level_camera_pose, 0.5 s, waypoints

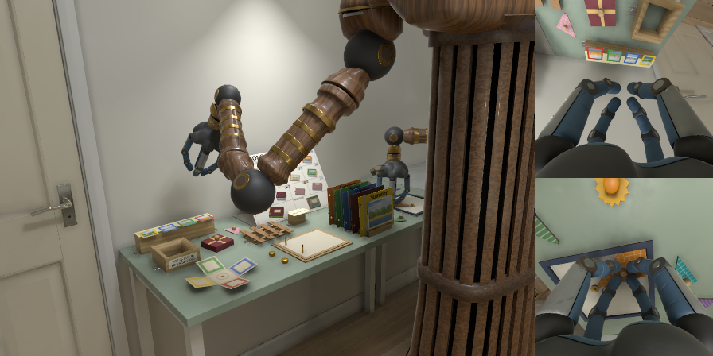R 522 618 1781, 0 100 0, 34 0 94, 22, tips 0 -21 178, 20 0 178, 0 20 178, -20 1 178. L -257 346 1415, -46 85 27, 0 31 -95, 24, tips 0 22 179, 22 0 179, 0 -22 179, -21 0 179. Camera 646, -1 27 96, 100 5 0
R630655695500600500534500594022t500500500i500500500m500500500r500500500 L436586604454585527500531405024t500500500i500500500m500500500r500500500

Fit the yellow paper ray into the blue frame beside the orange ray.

R630651697500600502535499593024i501500500m500501500r499499501 L436587604454585527500531405024t500500501m500500501
